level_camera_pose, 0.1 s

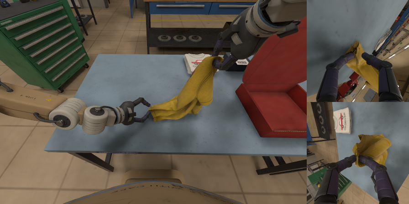R 187 196 318, 0 82 57, 0 57 -82, 0, tips 0 -10 144, 0 7 143. L -26 442 302, 64 54 54, 0 -71 71, 18, tips 0 18 146, 0 -17 147. Base. Head 0 52. Camera 485, 0 79 61, 100 0 0
R547549329500582557500557418000t500500500i500500500 L494611325564554554500429571018t500500500i500500500 B500500500 E500500

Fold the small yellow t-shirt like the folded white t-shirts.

Rt500519490i500474485 L495612326564554554500429571019t500500501
